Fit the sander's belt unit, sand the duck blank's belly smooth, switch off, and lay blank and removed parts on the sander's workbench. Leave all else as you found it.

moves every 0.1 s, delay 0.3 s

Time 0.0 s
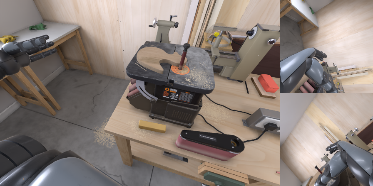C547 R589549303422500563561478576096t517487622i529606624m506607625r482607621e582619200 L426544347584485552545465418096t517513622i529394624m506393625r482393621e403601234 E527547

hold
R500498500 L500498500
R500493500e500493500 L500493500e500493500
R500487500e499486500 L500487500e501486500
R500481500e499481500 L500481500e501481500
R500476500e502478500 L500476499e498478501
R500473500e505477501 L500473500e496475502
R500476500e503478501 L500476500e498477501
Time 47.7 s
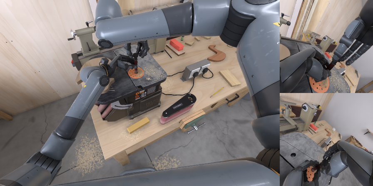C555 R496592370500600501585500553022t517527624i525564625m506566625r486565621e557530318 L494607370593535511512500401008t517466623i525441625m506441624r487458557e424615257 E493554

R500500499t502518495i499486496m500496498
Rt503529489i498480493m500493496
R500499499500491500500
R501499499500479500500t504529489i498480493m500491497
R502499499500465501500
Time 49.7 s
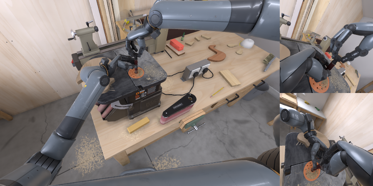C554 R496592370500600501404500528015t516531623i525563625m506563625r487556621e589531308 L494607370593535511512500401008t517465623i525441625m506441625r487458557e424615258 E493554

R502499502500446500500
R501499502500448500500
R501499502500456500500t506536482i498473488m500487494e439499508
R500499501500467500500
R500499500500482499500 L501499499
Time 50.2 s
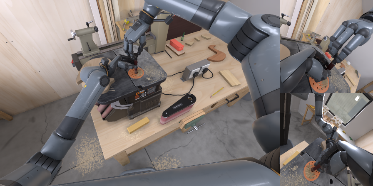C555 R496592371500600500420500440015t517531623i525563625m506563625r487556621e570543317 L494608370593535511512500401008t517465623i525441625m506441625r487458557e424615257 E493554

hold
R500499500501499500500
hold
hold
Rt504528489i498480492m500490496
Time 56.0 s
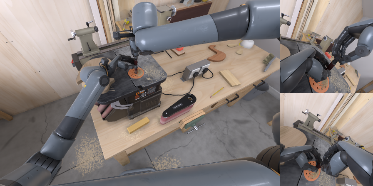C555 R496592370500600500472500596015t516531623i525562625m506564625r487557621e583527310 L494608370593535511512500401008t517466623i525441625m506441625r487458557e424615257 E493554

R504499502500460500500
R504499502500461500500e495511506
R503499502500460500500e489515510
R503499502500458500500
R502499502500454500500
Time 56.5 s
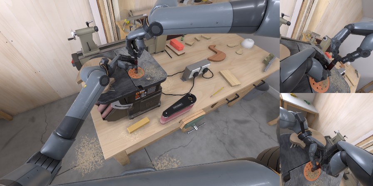C555 R496591370500600500411500546015t516531622i525562625m506564624r487557621e590527307 L494607370593535511512500401008t517465623i525441625m506441625r487458557e424615258 E493554

R502499502500449500500
R501500502500446500500e447516519
R501500502500446500500
R500499502500453500500
R500500501500463499500
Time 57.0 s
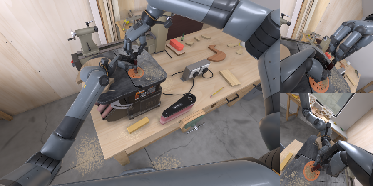C554 R496591370500600501407500463015t516531622i525562625m506564625r487557621e577539315 L493607370593535511512500401008t517465623i525441625m506441625r487458557e424615258 E493554

R500498500500477499500
R500495500
R501495501
R501497500
hold
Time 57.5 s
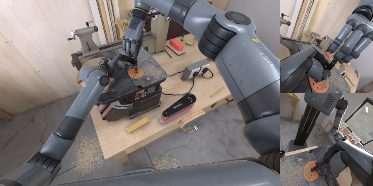C555 R496591371500600500450500413015t516531622i525562625m506564625r487557621e551542319 L493607370593535511512500401008t517466623i525441625m506441625r487458557e424615257 E493554

R500499500500500500500
Rt508534484i498476489m500486493
Rt508533485i498477490m500486494 Lt507464481r500499499
R501496500t507529488i498479492m500487495 Lt506468484i498520491m500515492
R501492500t505526490i498481493m500489495 Lt506471487i499518492m500514494
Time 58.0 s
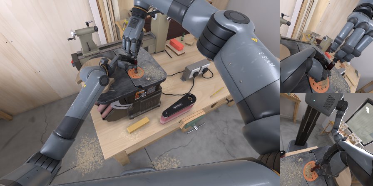C555 R496590371500600500450500413015t515531622i525562625m506564625r487557621e550541319 L493607370593535511512500401008t517466623i525441625m506441625r487458557e424615257 E493554

R502488500t505524491i498482493m500490496 Lt505473488i499517493m500513494
R503486499t504522492i499482493e502490498 Lt505474489i499516493m500511495
R514489498500512500500t504521492i499483493m500491496 Lt505475490i499515494
R529495497500527500500t504521493i499484494 L501499499t504476490
R540502496500536500500t504520493 L502496499t504477491m500510496
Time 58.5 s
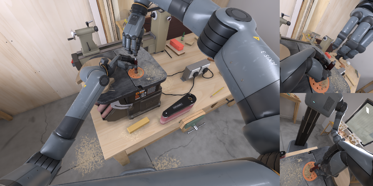C555 R497586371500600500450500413016t517530623i525562625m506564624r487557621e550540319 L493607370593535511512500401009t517466623i525441625m506441624r486457556e424615257 E493554

R542505495500540501500i499485495m500492497e577495478 L502491499
R538513495499541501500t503521493m500493497 L501483499i499514494
R532523495499540501500t503520493 L500477499t504477491i499514495
R526536497500540500500 L500469499
R522547498500540500500e537500472 L501459500
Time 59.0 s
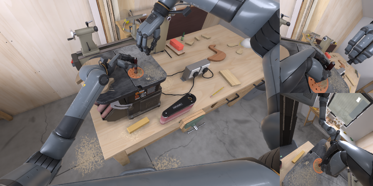C555 R513586370500600501412501453016t518530623i525562625m506563624r487557621e579537314 L493605370593535511512500401009t517466623i525441624m506441625r486457556e423615258 E493554

R516545498500532501500t503520494i499486495 L500454500
R509534499500521501500 L500453500
R504525499500511500500 L499455500
R501518500 L499459500
R500512500 L500464498
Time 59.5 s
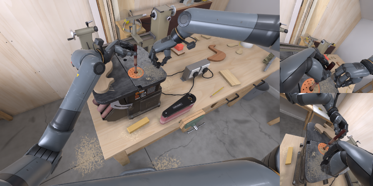C555 R524606369500600500402500518016t517529623i525562625m506563624r487557621e601537300 L493585370593535511512500401009t517466623i525441625m506441625r486457556e423612264 E493554

R500509500t502518494i499487495m500494497 L500468495
R500505499t501508498i500494498m500497499 L501479482
Rt500499500i500501500m500501500 L502492466
Rr500501500 L505503462501505506500
Rt501499500i500502500m500502500r500502500 L510510467502512515500
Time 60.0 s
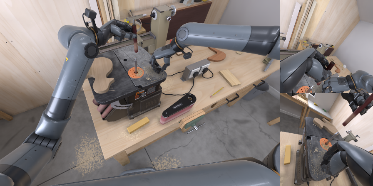C555 R525614368500600499403500524017t517529623i525561625m506563624r487557621e603540299 L493565368593535511512500401009t518466623i525441625m506442625r486457556e423606272 E493554

Rt501498500i500502500m500502500r500503500 L514515474502516522500
Rt500497500i500504500m500504500r500505500 L516518478502518525500
Rt500491500i501511500m500510500r499513500 L517519479502519525500
Rt500491500i501511500 L518519478502518525500t502478491m500509496
Rt500493500r499511500 L517518477502518525500
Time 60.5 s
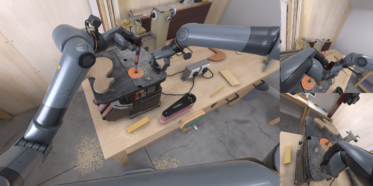C554 R525614368500600500403500524022t517526623i525565625m506566624r486559621e603540300 L498570351583556498495504400009t518466623i525441625m506442625r486457556e417605270 E493554

Rm500503500r499507500 L517519476502518525500
R500494500 L516521478502518525500
R500486501 L515522480502518524500
R499477502r500501500 L514526479503516523500
R498471502500501500500e500487498 L513531476504513522500
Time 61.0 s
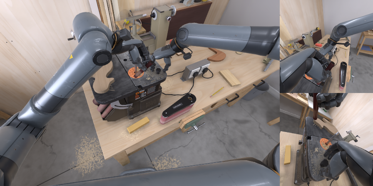C554 R525614368500600500403500524042t517517623i526576625m506576624r485574621e603540300 L506582338544587479461497408009t517467623i525441625m506442625r486457556e413593282 E493554

R495470505500508500500e499484498 L509539474506507520500
R491473509500517500500e498483498 L506548472508502517500
R487477512500523500500 L502555472509500515500
R485479516500526500500 L499556475509499514500
R485481518500527500500 L497558477509499513500
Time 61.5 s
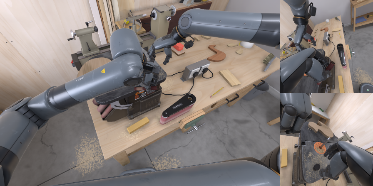C555 R524601370500600500405500532043t517517623i526576625m506576624r485576621e603535298 L510601326500598481446484417009t517467623i525441625m506442625r486457556e417586290 E493554

R485481518500526500500 L498558478509499513500
R487483515501523500500 L497558478509499514500
R489487512501519500500 L494558478509500514500e512511495
R494493507500511500500 L488557481509501511500e504510493
R497496503500504501500 L483556484508501507500e495510488
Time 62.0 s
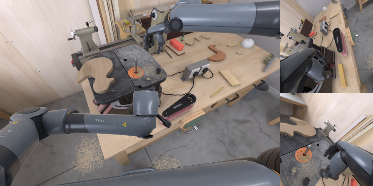C555 R516590379500600499430500572043t517517623i526576625m506576624r485576621e598528300 L509632313475597497452485413009t517467623i525441625m506442625r486457556e419592286 E493554

L476555486506502503500e485508484
R500500499501500500500 L471554489505504499500e476504482
R500501499 L467552491504504497500e473502481
L465551492504504496500e474500481
L467549493504504497500e479501483
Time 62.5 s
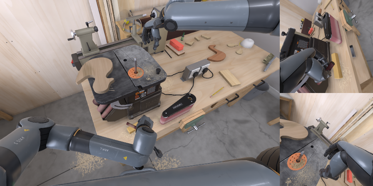C555 R514587382499600500441500581043t517517623i526576625m506576624r485576621e595527302 L500662305461591512452491413009t517467623i525441625m506442625r486457556e419598280 E493554

L471545494503504497500e486503485
L481535496502502498500e494504489
L492523499
L499514500
L500510500
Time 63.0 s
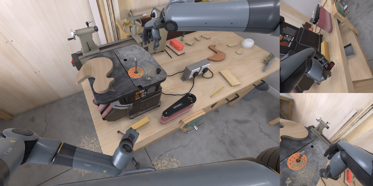C555 R514587382499600500441499581043t517517623i526576625m506576624r485576621e596527302 L483688302467592521446500416009t517467623i525441625m506442625r486457556e408599271 E493554

L500506500
hold
hold
hold
hold
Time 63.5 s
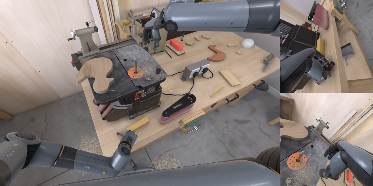C554 R514587382499600500441499581043t517517623i526576625m506576624r485576621e596527302 L482694302467592522446500416009t517467623i525441625m506442625r486457556e409601269 E493554

Rt499499500i500502500m500498500
Rt500491502i501511502m500486492r501492497
Rt500481501i502521501m500475477r502474483
Rt500474499i502522500m500471461r502466463
Rt500479497i502518497m500483462r501475455
Rt500487497m500492477r500488466
Rm500497491
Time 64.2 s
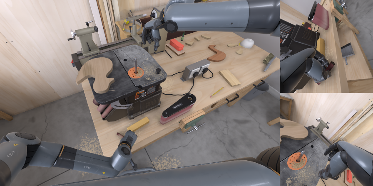C554 R514587382499600500441499581050t517509625i527587627m506562616r486566617e596527302 L482694302468592522446501416009t517467623i525441625m506442625r486457556e409601269 E493554

Rm500499495r500499493
Rr500501495
hold
hold
Lt503483495i499510496m500507497
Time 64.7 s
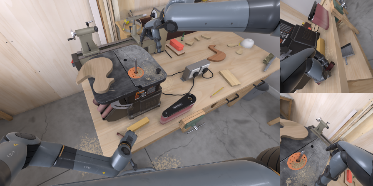C554 R514587382499600500441499581070t517487622i529605624m506543578r487539570e596527302 L482694302468592522446501416009t517467623i525441625m506442625r486457556e409601269 E493554

Lt501494499i500504499m500502499
Lt500501500i500499500m500499500
Li500498500m500498500
Lt500501499i500497500m500498500
Lt500501499i500497500m500498500
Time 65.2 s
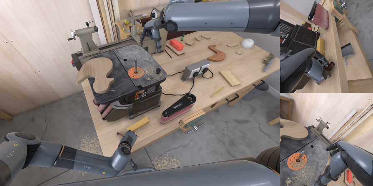C554 R514587382499600500441499581071t517487622i529605624m506544575r487541567e596527302 L482694302468592522446501416011t517468624i525441625m506442625r486457556e409601269 E493554

Lt500504500i501492501m500494500r500501502
Lt500510500i501486500m500490500r500502506
Lt500508500i501484500m500491500r500502507
Lt500504500i501486500m500493500r500502507
Li501491500m500496500r500501505
